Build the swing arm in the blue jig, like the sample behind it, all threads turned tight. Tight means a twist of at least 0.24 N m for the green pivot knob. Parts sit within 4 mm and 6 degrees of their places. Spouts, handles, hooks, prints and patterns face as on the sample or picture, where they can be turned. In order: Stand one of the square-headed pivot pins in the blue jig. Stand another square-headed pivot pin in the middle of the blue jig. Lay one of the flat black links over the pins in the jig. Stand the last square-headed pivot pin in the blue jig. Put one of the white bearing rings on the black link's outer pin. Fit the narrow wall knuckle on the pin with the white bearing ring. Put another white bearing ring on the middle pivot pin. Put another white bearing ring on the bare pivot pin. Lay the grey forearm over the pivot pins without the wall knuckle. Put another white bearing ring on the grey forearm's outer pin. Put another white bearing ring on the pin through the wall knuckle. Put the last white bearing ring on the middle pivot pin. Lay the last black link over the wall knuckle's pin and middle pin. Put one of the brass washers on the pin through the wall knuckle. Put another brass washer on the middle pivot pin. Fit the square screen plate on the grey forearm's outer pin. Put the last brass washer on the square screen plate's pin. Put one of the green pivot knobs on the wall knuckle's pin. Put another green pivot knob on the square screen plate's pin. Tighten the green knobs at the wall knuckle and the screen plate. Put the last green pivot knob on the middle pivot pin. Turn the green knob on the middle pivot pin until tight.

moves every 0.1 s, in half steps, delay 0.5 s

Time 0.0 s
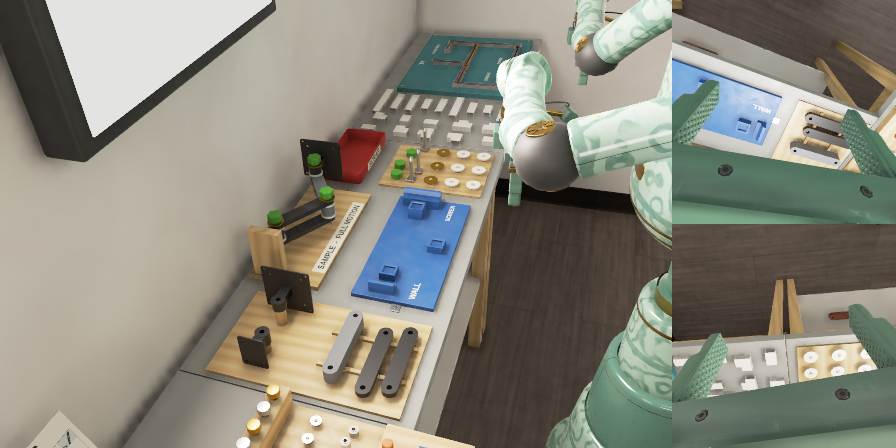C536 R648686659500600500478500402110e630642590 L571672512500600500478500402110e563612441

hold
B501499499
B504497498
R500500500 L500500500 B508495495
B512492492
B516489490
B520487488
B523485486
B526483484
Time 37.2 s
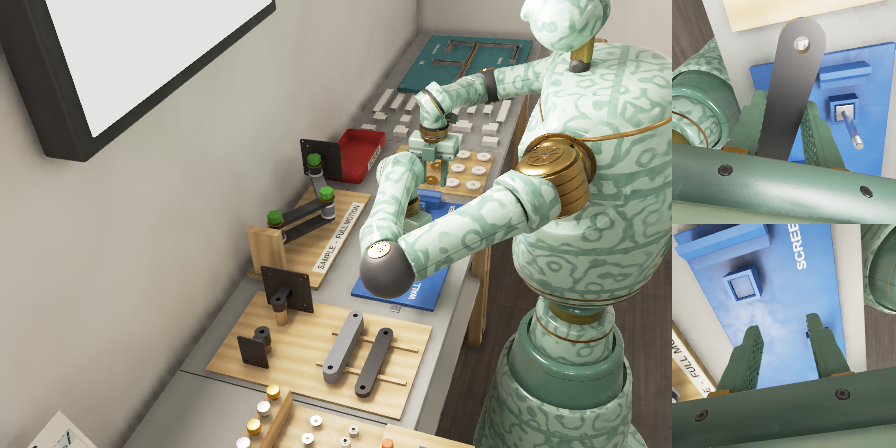C536 R543720595500600499591499459040e588683649 L521722524506600493430509571032e507668457

R507510612503504500500e548500513 L500498506
R507512612e542500510
R507512612500504500500e534500507
R505510611e525500504
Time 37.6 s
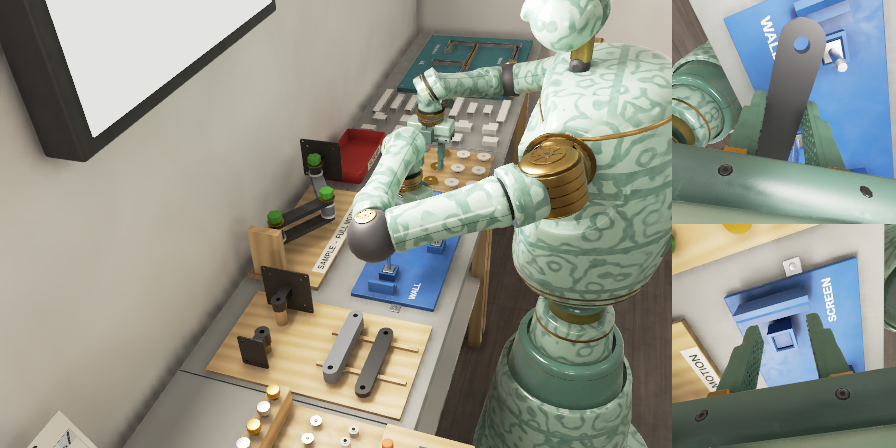C536 R544721619501600499591499458040e603684657 L525720542507599490440512579032e503668478

R505510613e516500502
R504510612503502500500e507502502
R505510611503504500500e497502500
R504506603
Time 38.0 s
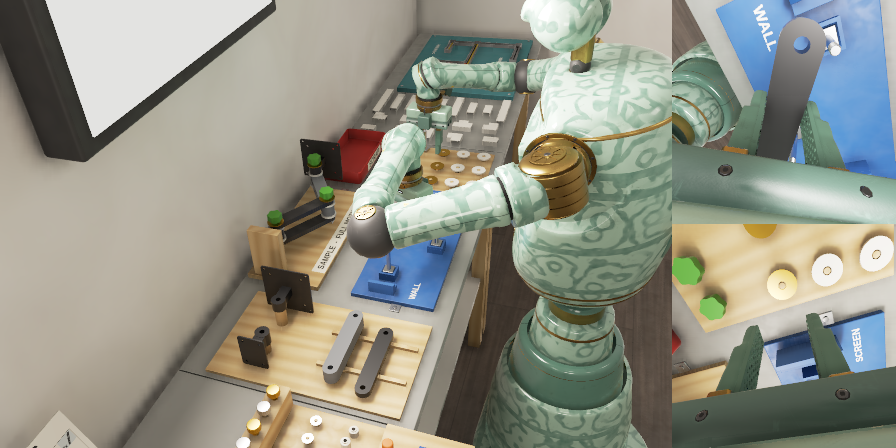C536 R546724642501600499590499455040e614684660 L525720544507599491442512581032e503668480

R503504593501504501500
R504502568
R502500542
R498500518
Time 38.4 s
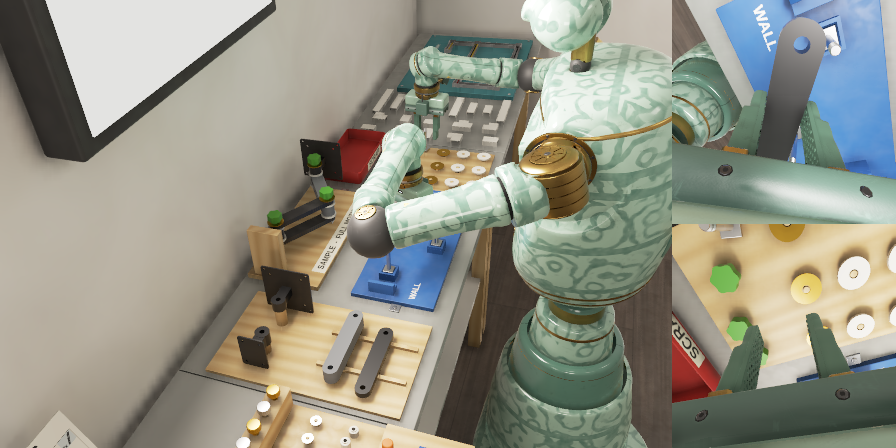C536 R547726666501600499589499454040e617684661 L525720544507599491442512581032e503668480

hold
L501498499
hold
R501498499
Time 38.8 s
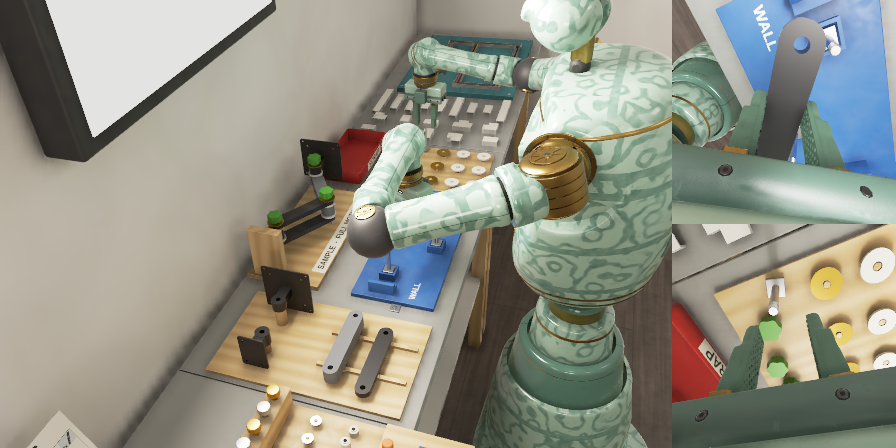C536 R549728685501600498588499452040e615683661 L525720544507599491442512581032e503668480

hold
L498500504
L494500514
L488504522
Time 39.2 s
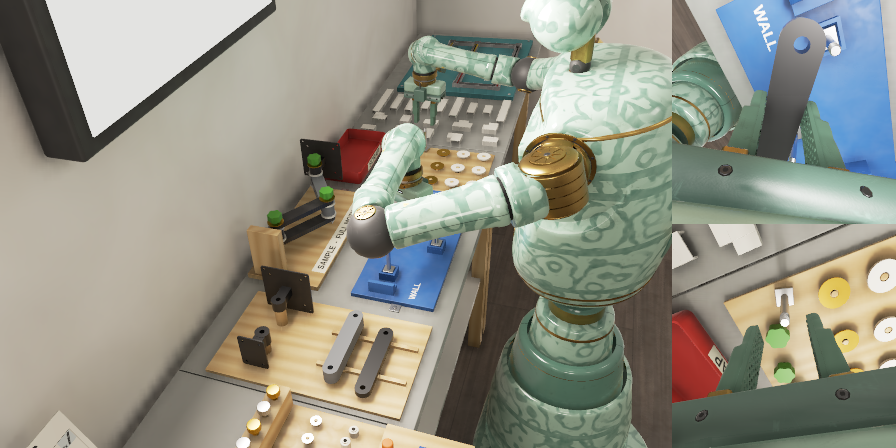C536 R548728688500600499588499452040e614683661 L525720544507599491442512581032e503668480

L485508528
L486512526
L491512520503500500500
L494514511
L497516503
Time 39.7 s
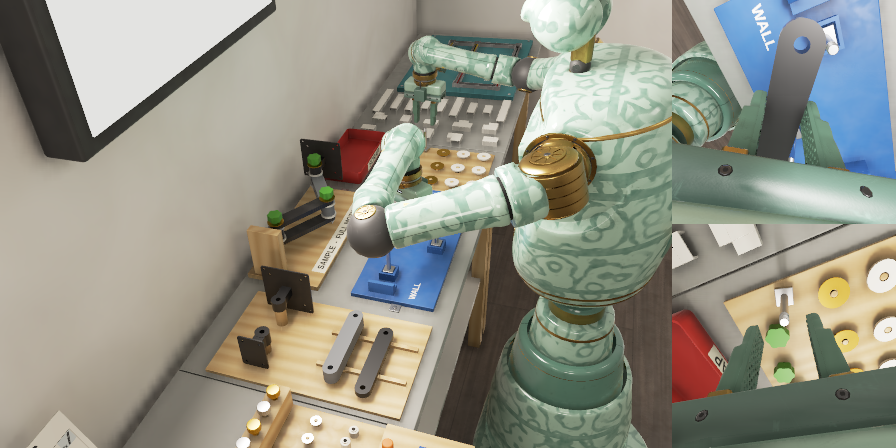C536 R549728688500600499588499452040e614683661 L525721545507599491442512580032e503668481

L500516500
L500516500
L500512500
hold
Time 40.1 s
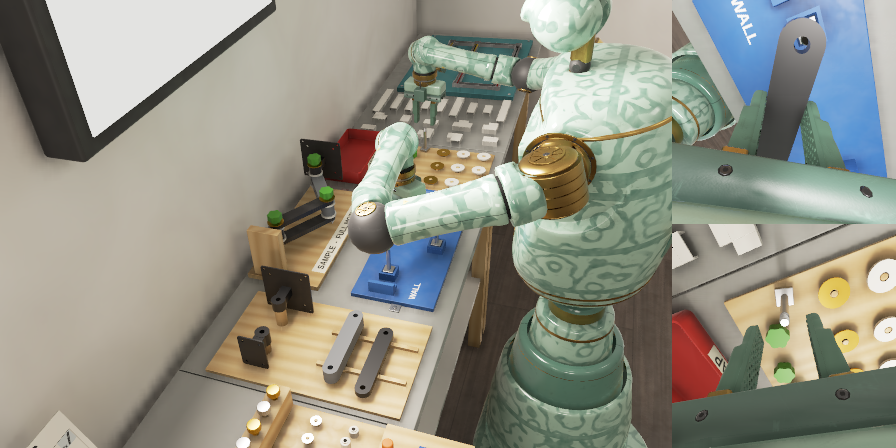C536 R549728688500600499588499452040e614683661 L522723551507599491442512581032e503670485

hold
hold
R500512500 L500504500
R501526499 L500510500
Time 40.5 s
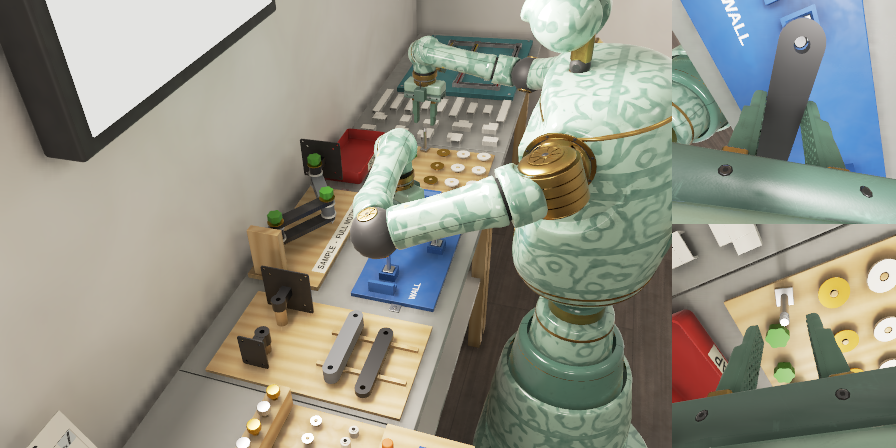C536 R549728688500600499588499452040e614683661 L521727551507599491442511581032e504673485

R500542497 L500512500
R501548499 L500510500
R500546500 L501510499506500503500
R500534500 L504512499511500509500
R501516499 L504518499512500510500
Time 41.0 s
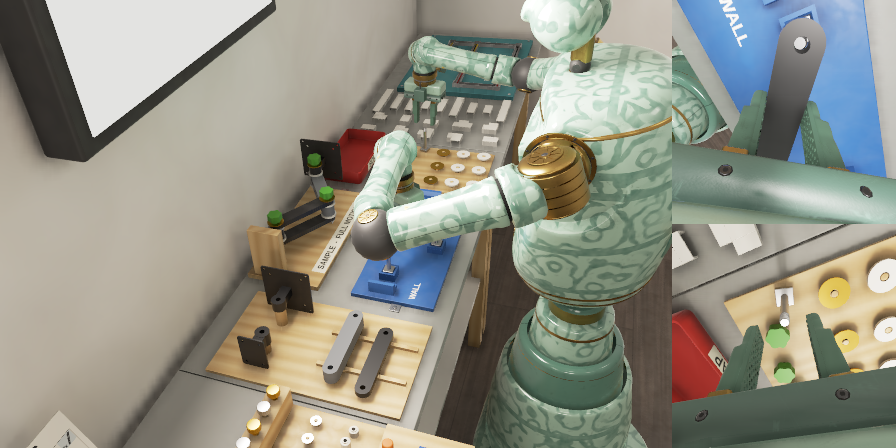C536 R549728688500600499588499452040e614683660 L521728551507599492442511581032e504674485

R501504499500500500460 L503528497511500509500
L501534499507500504500
L501536499
L500534500e516530496
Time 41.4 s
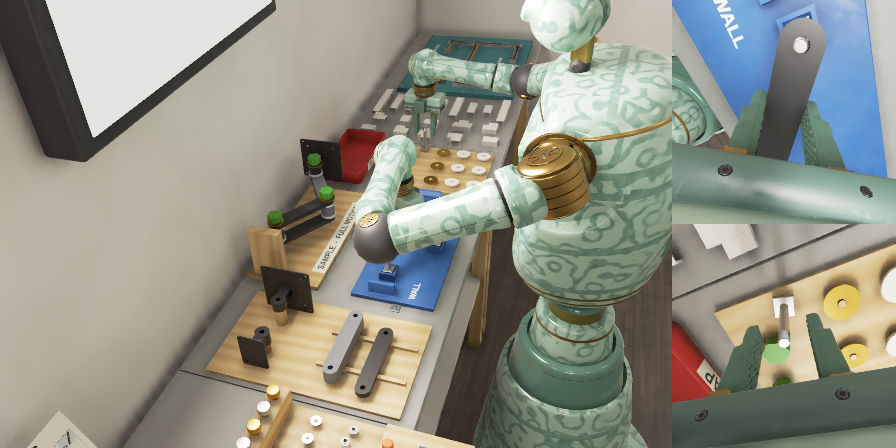C536 R549738687501600499588499452040e614687658 L521731551506600493442510581032e505676484

L501532501
L500524500
L501514499
hold
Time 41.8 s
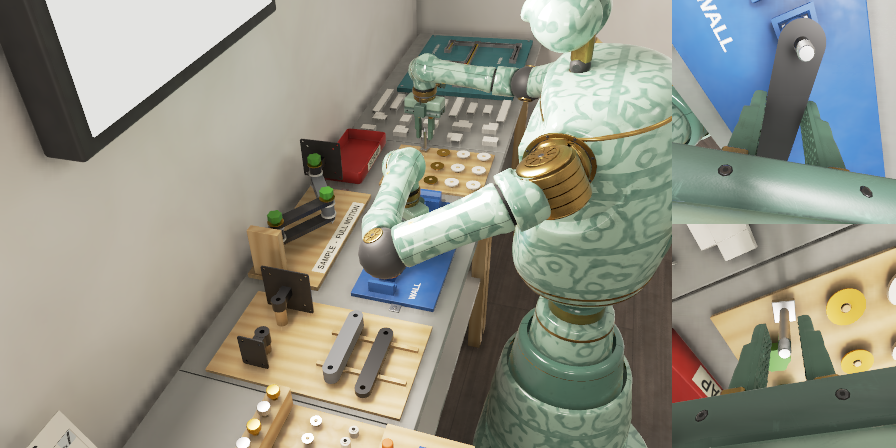C536 R549740687501600499588499452010e614688658 L522736551500600500442500581032e507682480

hold
L500498500
hold
R501496499 L501500501500500500516
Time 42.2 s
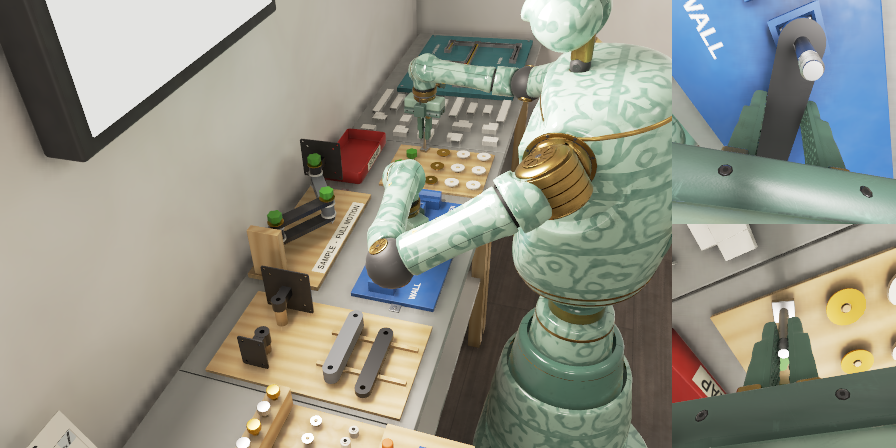C536 R548740687501600499588499452009e613688658 L522743551500600500442500581032e510687480

R501486499
R500472494500498500500
R495450477500496500500
R491436456500494500500 L500496497
R487438427500492500500 L500486497
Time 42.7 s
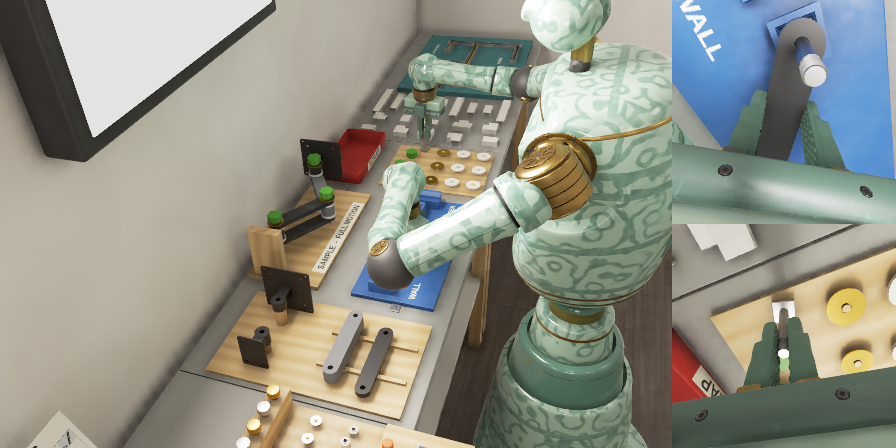C536 R548740687501600499588499452009e614688658 L522744551500600500442500581032e510688480

R484450405499492499500 L501474499
R483464392499490499500 L499466496500498500503
R482476388497490500500e486500497 L492458491500496500500
R482484385497490500500e479506492 L471450478500490500500
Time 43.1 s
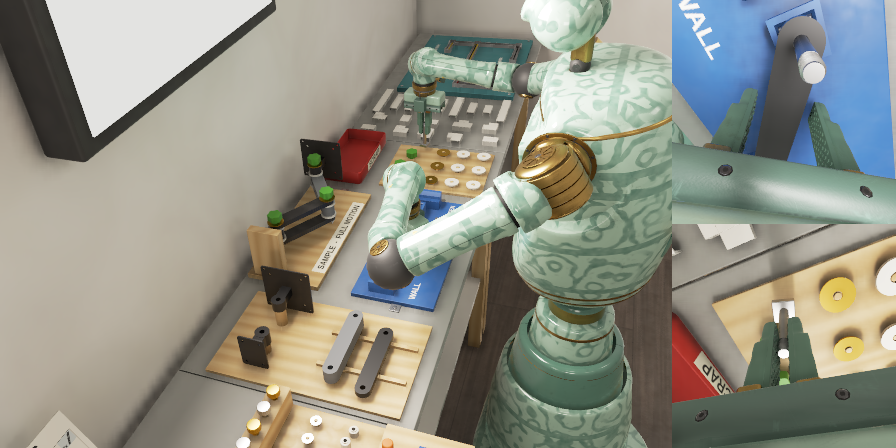C536 R548733685501600499588499453009e614686659 L522744551500600500442500581048e510688480

R482490385500492500500e469506491 L452442463500486500500
R481494383500492500500e464506488 L434444450500484500500
R481498383500492500500 L424452440500484500500
R481500386497490500500 L418460437500484500500
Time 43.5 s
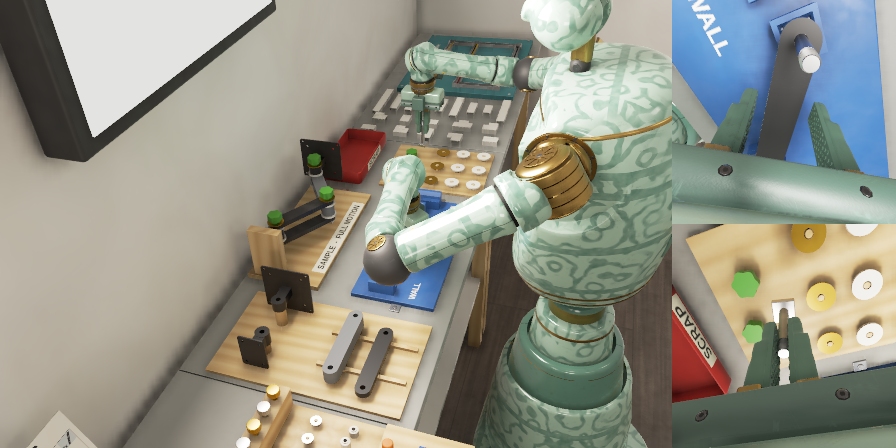C536 R544724665501600500591499459009e615683661 L521739551500600500441500581051e509685480

R481502386497490500500 L417466435499482499500
R482502388499492501500e443512469 L414470435499482499500
R482502388500492500500e440512463 L413474434499482501500
R483502395500492500500e439508461 L413480434499482501500
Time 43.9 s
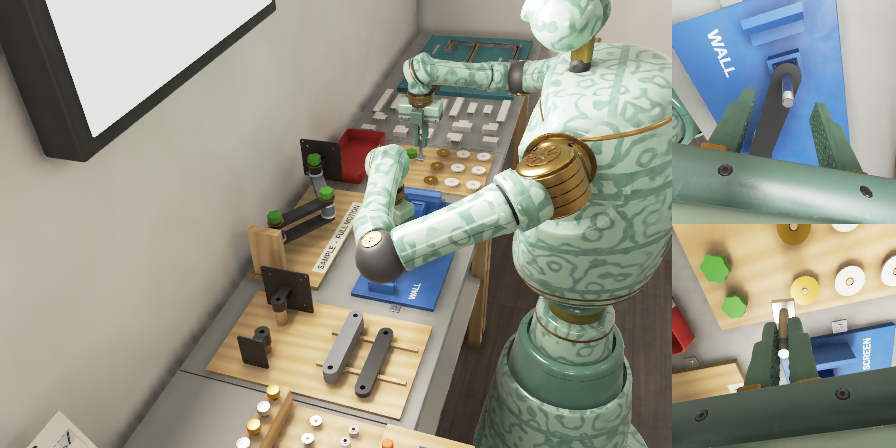C536 R540722642501600500594499465009e609684659 L510727542500600500433500574051e506676472

R484502405500492500500e445506462 L413484434500482500500
R489502430 L413490434500484500500
R494500456499496501500 L411492432500484503500
R498498480 L411498432500482503500
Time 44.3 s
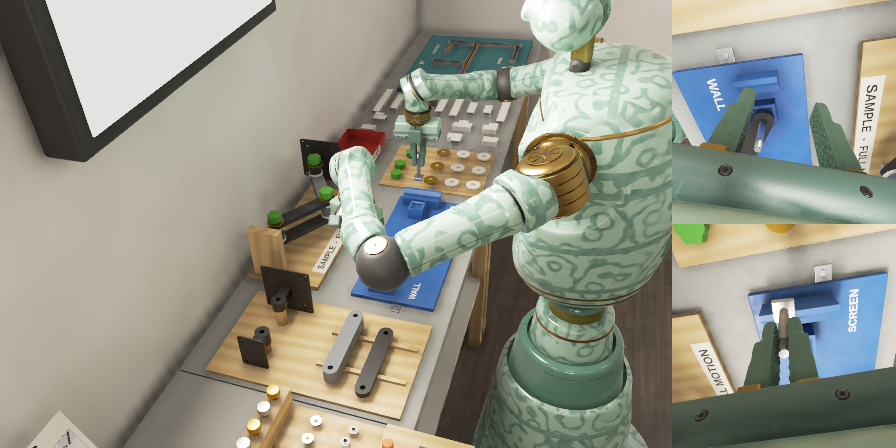C536 R536723619501600500596499471009e598685654 L493721529501600500424501565051e506670459

L413504434500482503500
L411514432499482501500
L414520435499482501500
L421526440499484501500
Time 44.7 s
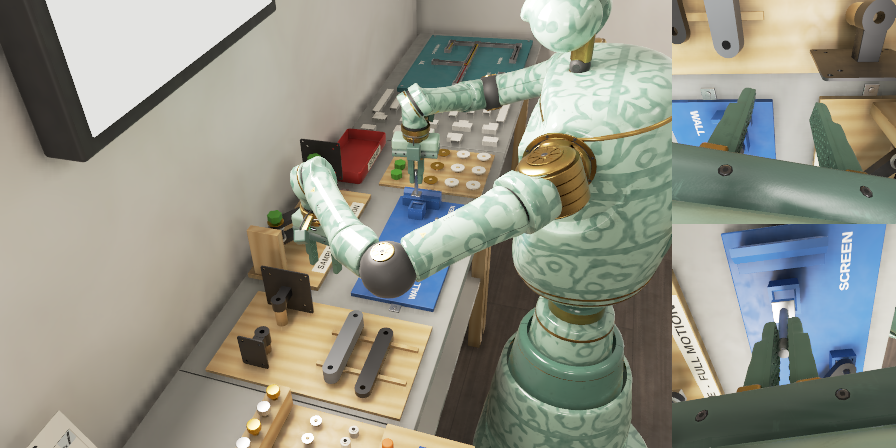C536 R533724601501600500597499475009e587687646 L474718515501600500417501556051e508666452

L432530448500486503500
L450526462500490503500
L467518476499492501500
L486510491
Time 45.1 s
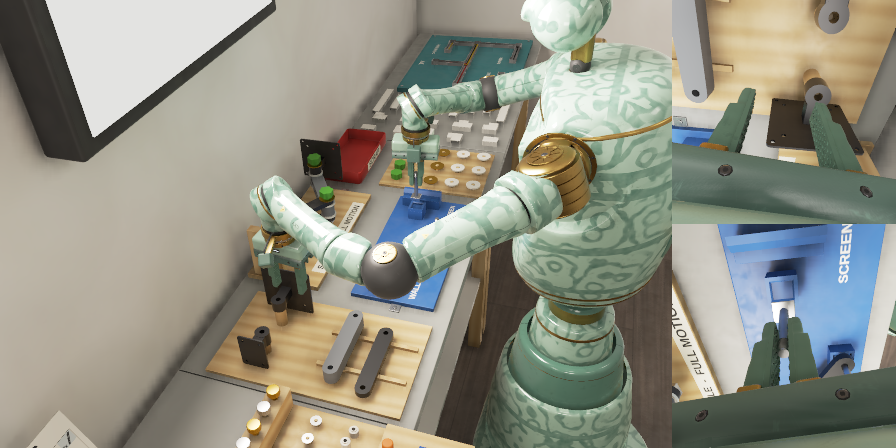C536 R533724600500600500597500476009e586687645 L456719501501600500410501544051e508666451

hold
hold
hold
R503508506
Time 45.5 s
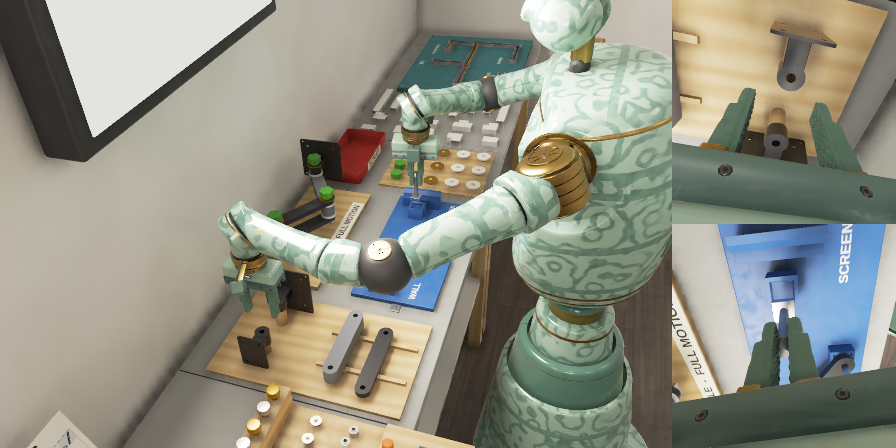C536 R533724600500600500597499476009e586687645 L443725491501600501407501536051e507668456

R504520513499500499500
R504526513 L500498500
R504526507
R503522503
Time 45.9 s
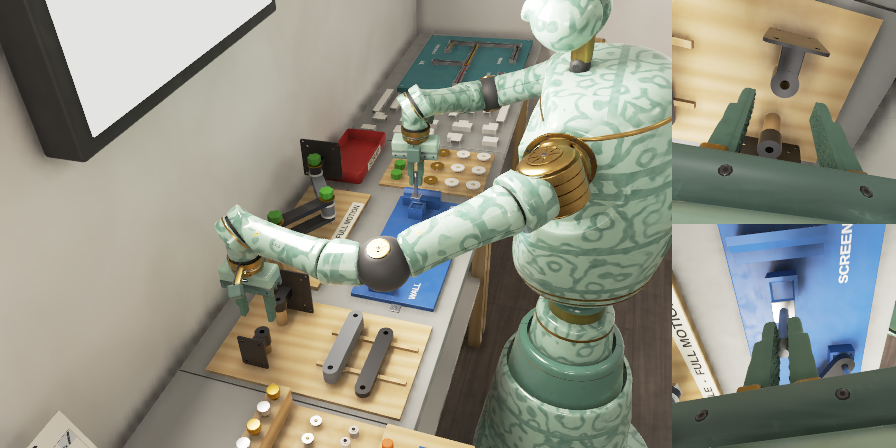C536 R533724600500600500597499476009e586687645 L442726490501600500406501535051e506668458

R501518501
R500512500
R500508500
R501506499
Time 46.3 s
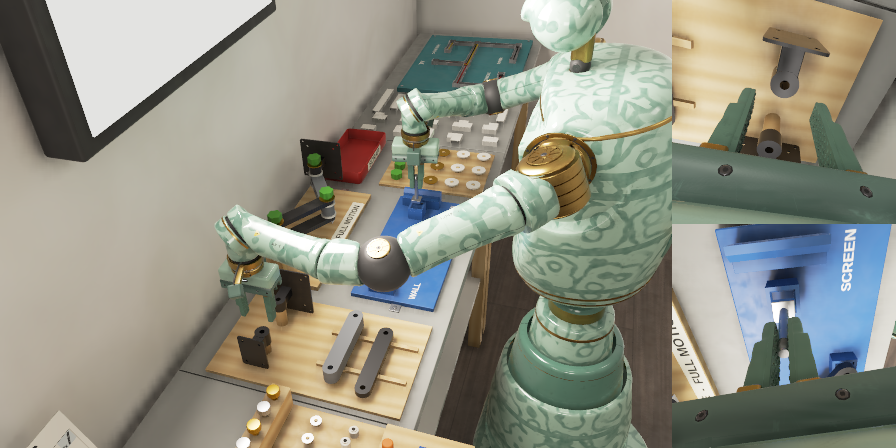C536 R533728602501600499597499476009e588689645 L442725490500600500406500535051e506668458

R501506499
hold
hold
hold
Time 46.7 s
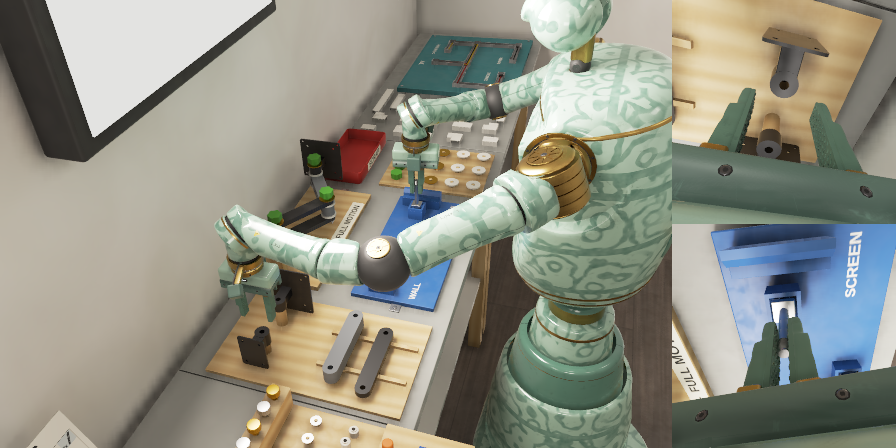C536 R533732602501600499597499476009e589692644 L442725490500600500406500535051e506668458

R500500500500500500531
hold
hold
hold
R503492500
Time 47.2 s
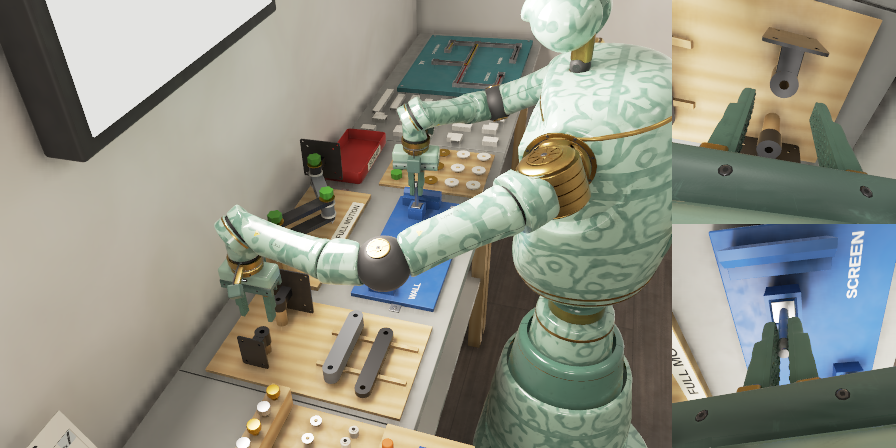C536 R533733602501600499597499476009e590693643 L442725490500600500406500535051e506668458

R503480500
R500464500500500500511e488480508
R500452500
R504458504500504500500
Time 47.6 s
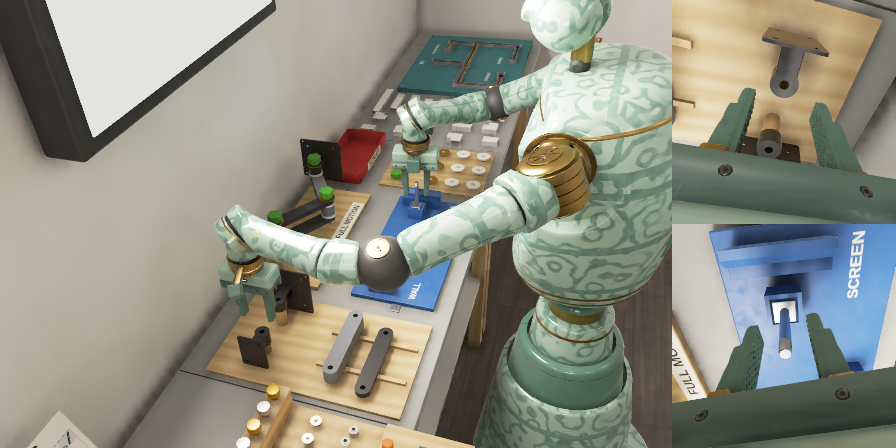C536 R533733602501600499597499476040e590693643 L442725490500600500406500535051e506668458

R512476513500508500500
R522498526500516500500
R531512539500522500500
R541524549500528500500
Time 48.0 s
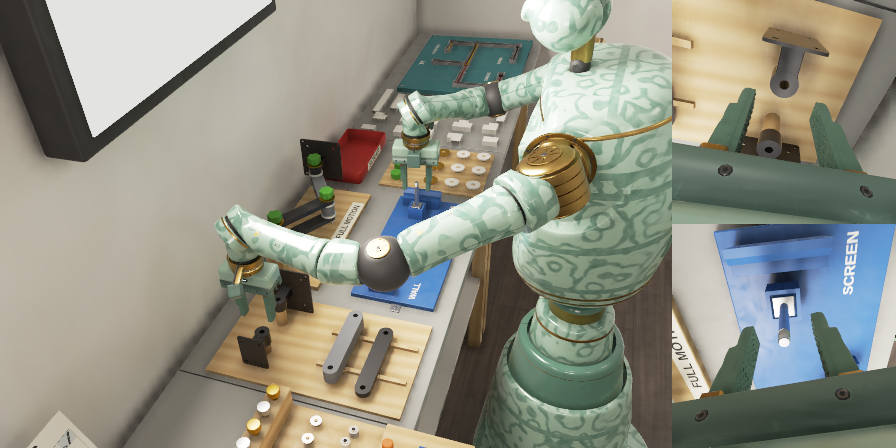C536 R533728602501600499597499476051e589691645 L442726490500600500406500535051e506668458

R546530555500534500500e570514528
R551534562500538500500e579514525
R553536565500538500500e583510524
R553536565501538499500e583502524
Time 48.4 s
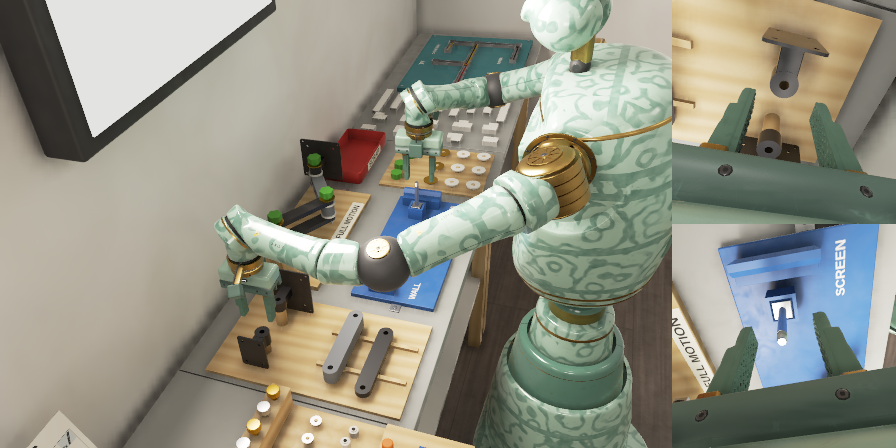C536 R536724606501600499595499468051e590686649 L442725490500600500406500535051e506668458

R553536565501538499500e580498521
R548532559500536500500e573494516
R544526552500532500500e565490513
R534518542500524500500
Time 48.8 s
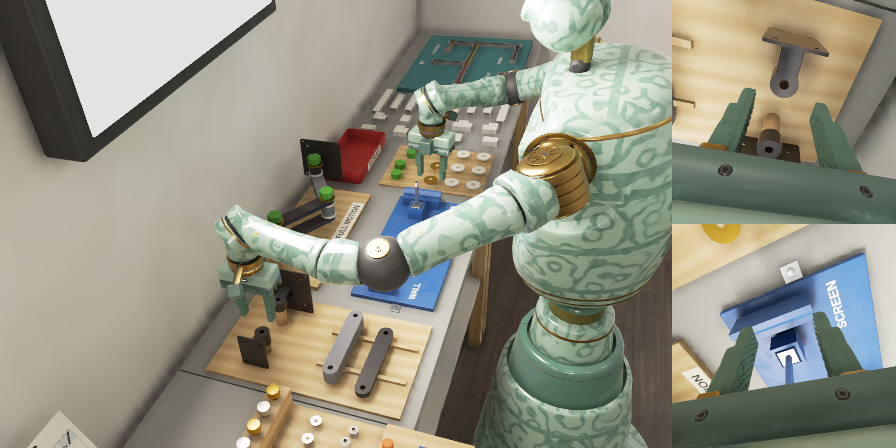C536 R546730618500600499584499446051e604689654 L442725490500600500406500535051e506668458

R526512530501518499500
R516506517500510500500
hold
hold
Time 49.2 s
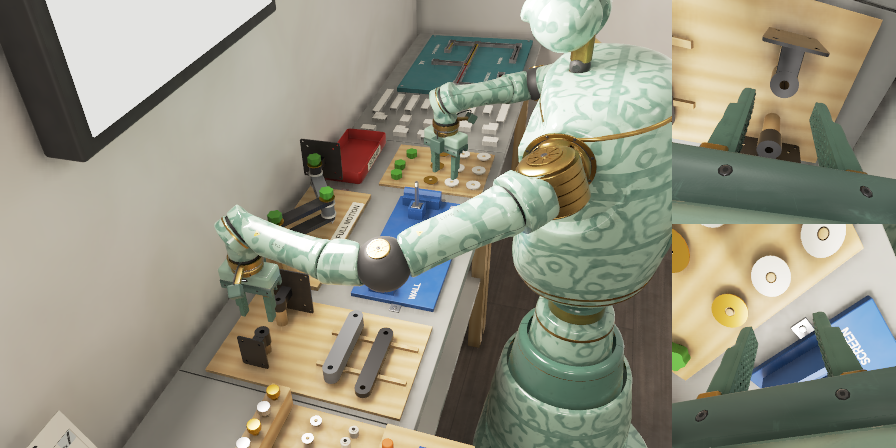C536 R556738631501600499567499426051e621689659 L442725490500600500406500535051e506668458

R500500500
hold
R500504500
R501514499
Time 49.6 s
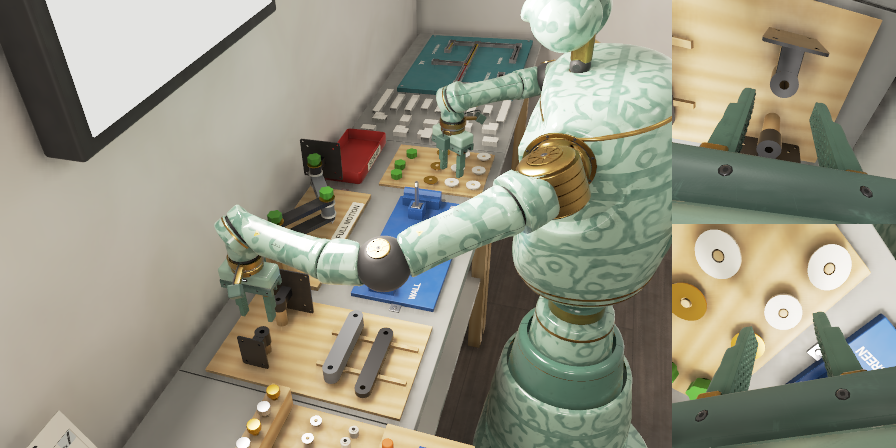C536 R561740637501600499558499419051e629686660 L442725490500600500406500535051e506668458

R501526499
R500534500
R500534500
R501526501
R503516500
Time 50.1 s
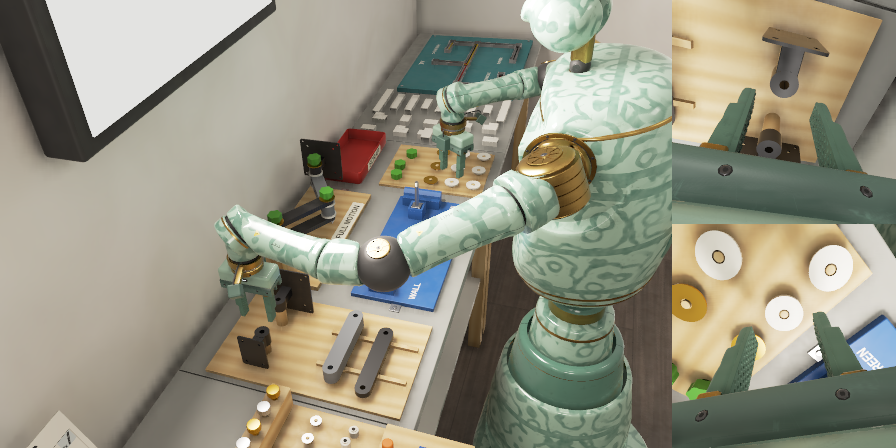C536 R561741637501600499558499419051e629686660 L442725490500600500406500535051e506668458

R501508499
hold
hold
R500498500500502500460
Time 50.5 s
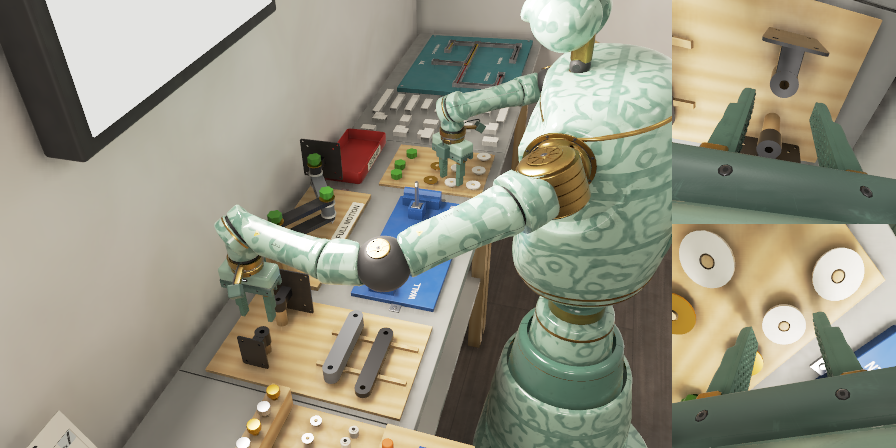C536 R561747637501600499558499419051e629689659 L442725490500600500406500535051e506668458

R500498500500502500460
R500498500501500499463
hold
hold
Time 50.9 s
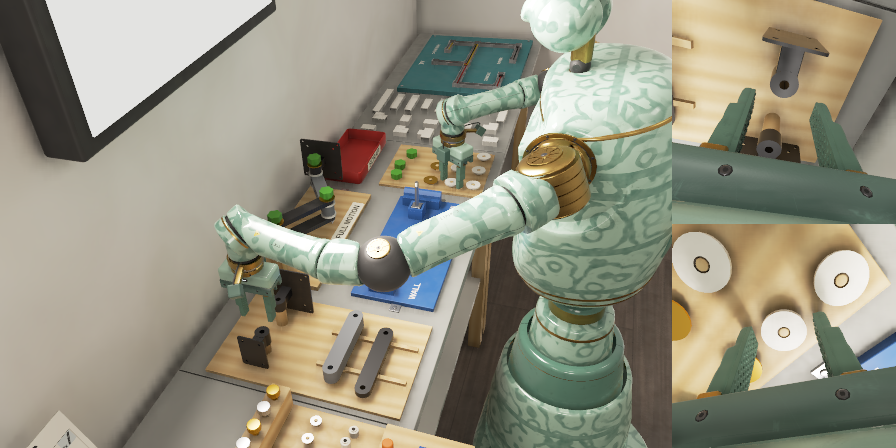C536 R561749637501600499558499419051e630690658 L442725490500600500406500535051e506668458

hold
hold
hold
R501490499 L501508499
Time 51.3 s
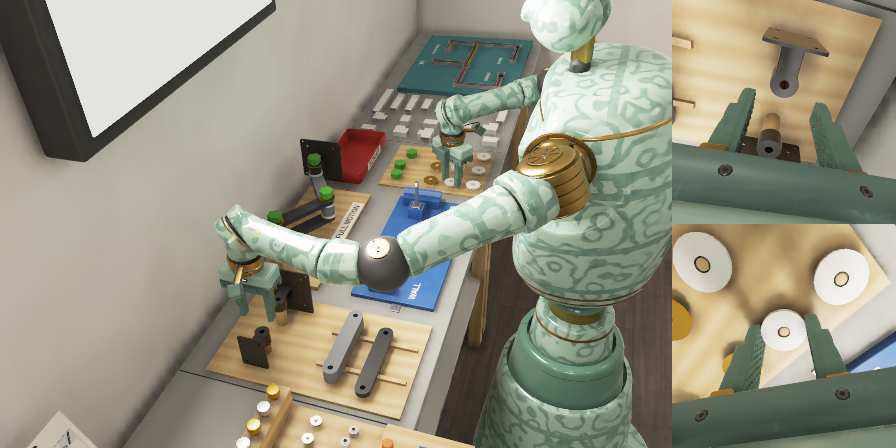C536 R561749637501600500558499418037e629690658 L442725490500600500406500535051e506668458

R501476499 L501520499
R497464494 L501540501
R492456486499500501500 L501552501
R481444468498500504500 L501558501
R470436448498500504500 L500550497
R461436430497500503500 L501540499
R457440420497500503500 L500526500
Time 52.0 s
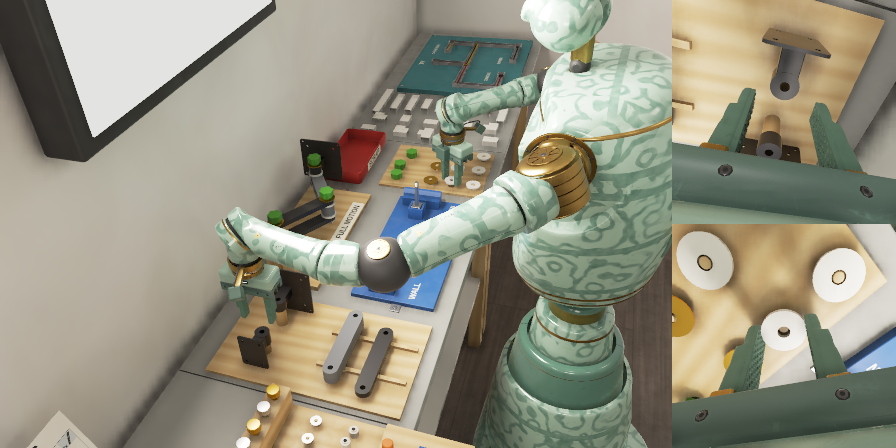C536 R561747637501600500558499418037e629689659 L442727490501600500406501535051e506669458

R456448415498500504500e414500482 L500514500
R454454414498500504500 L500502500501500501460
R453458409497500506500 L501498499501500501460
R450460409 L501498499500500500460
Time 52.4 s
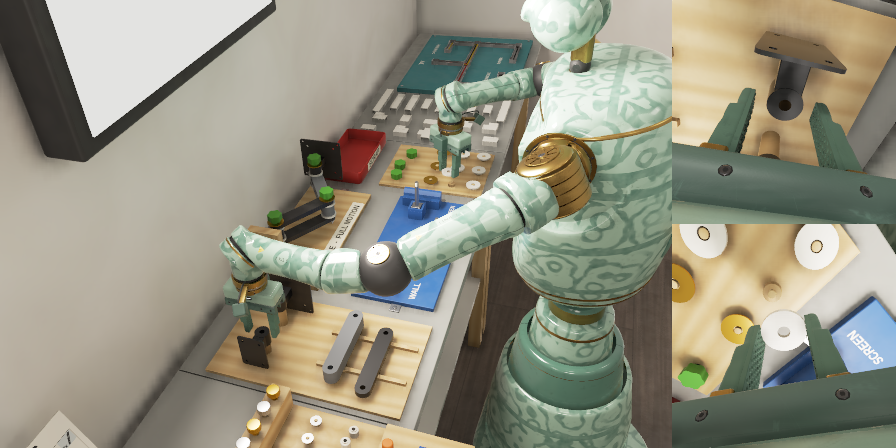C536 R557736630499600500558500418037e623687660 L442739490501600500406501535051e507674461

R452466408496500504500e409490456 L500500500500500500490
R450470407497500506500e412492448 L500500500500500500490
R450474407497500506500e417492441 L500500500500500500490
R449476405497500506500e420488435
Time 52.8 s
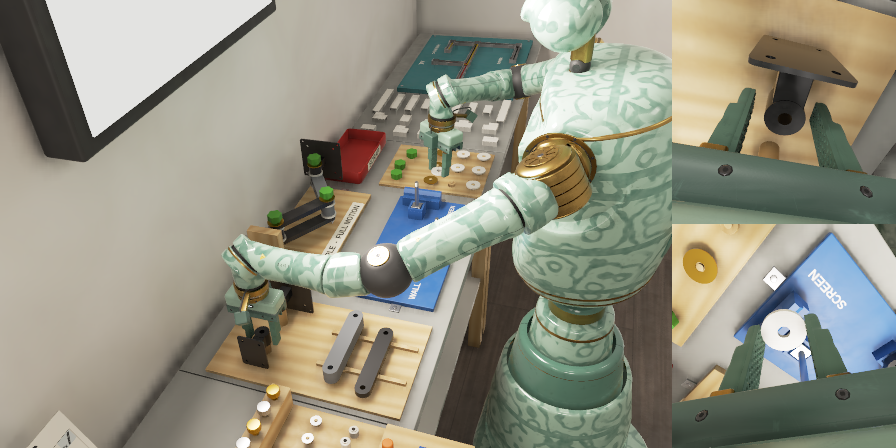C536 R548725613496600498558501418037e606686657 L442742490500600500406500535049e507675462

R449480405497500506500e427492431
R448486404497500506500e434496425
R448492404497500506500e442500418
R448496404497500506500e450504412
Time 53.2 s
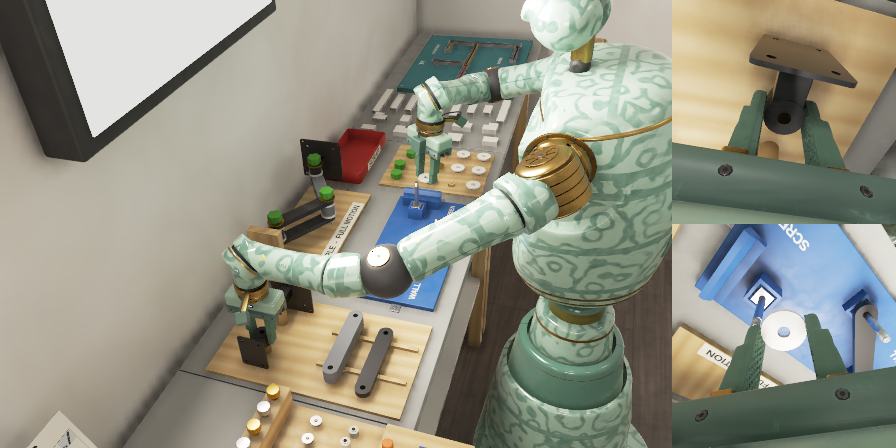C536 R537718594493600497557501418037e586683648 L442742490500600500406500535032e507675461

R449506405497500506500e459512410
R449514405497498506500e467516407
R453522412497500506500e479520410
R458524424497500506500
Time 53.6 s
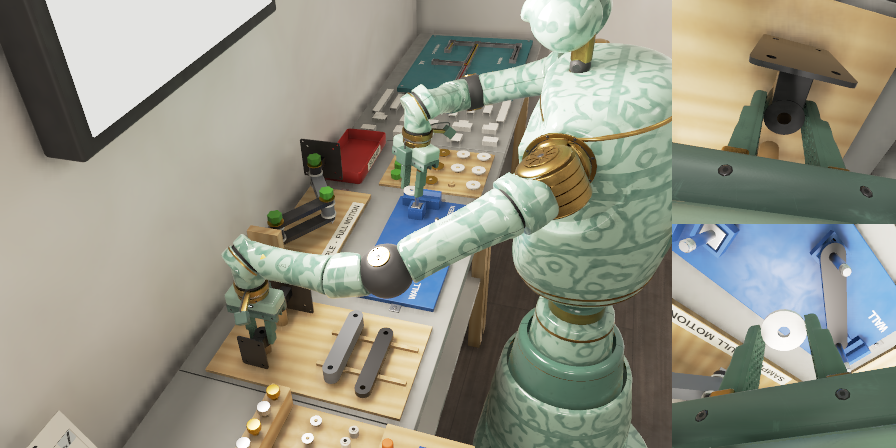C536 R526714575491599495557502418037e570680634 L442742490500600500406500535032e507675461

R472522447497500506500
R481516468
R492508486
hold
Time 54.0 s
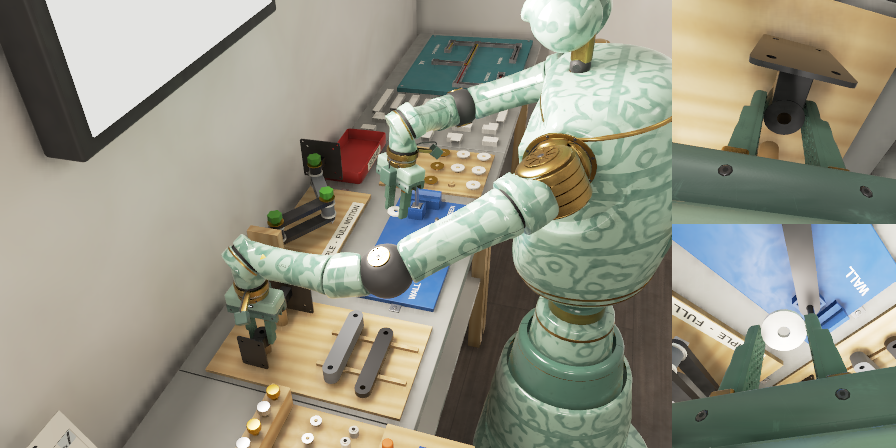C536 R516715555488599494557502418037e561682615 L442742490500600500406500535032e507675461

hold
hold
hold
hold
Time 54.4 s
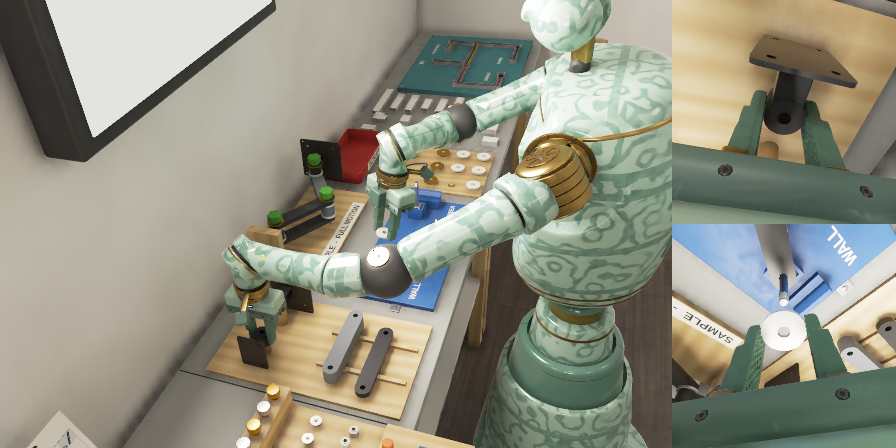C536 R509719543485599493557503418037e559684602 L442742490500600500406500535032e507675461

hold
R507510504
R512518510
R512524510499500499500
R510526507
R506524503
R504520502
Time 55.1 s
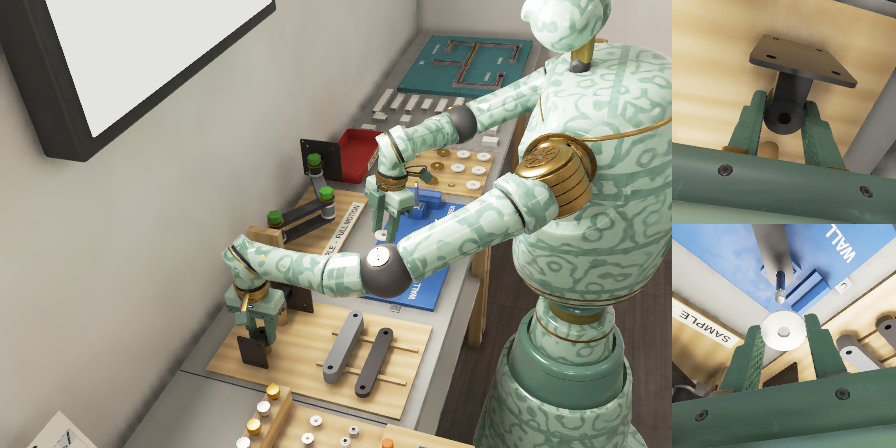C536 R509720542485599493557503418037e559684601 L442742490500600500406500535032e507675461

R503518500
R503516500
R503516503
R503516503
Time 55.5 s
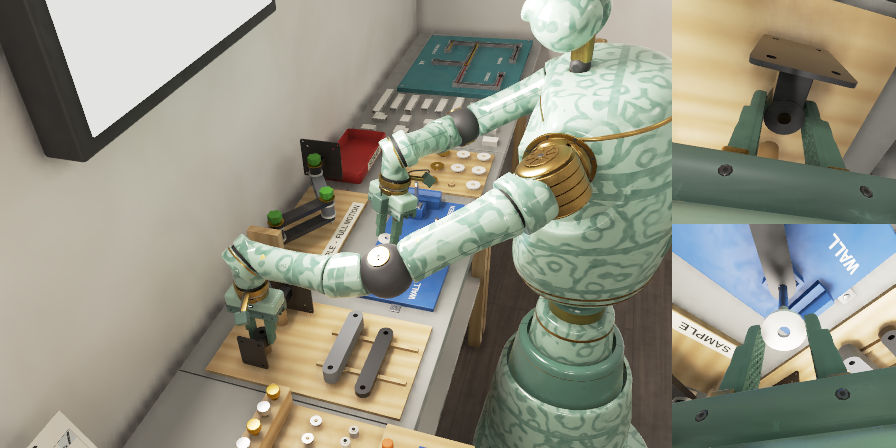C536 R511724544486599492557502418037e561688604 L442742490500600500406500535032e507675461

R503512500
R501510499
R500510500505500490500e496498481
R499512499509500480500
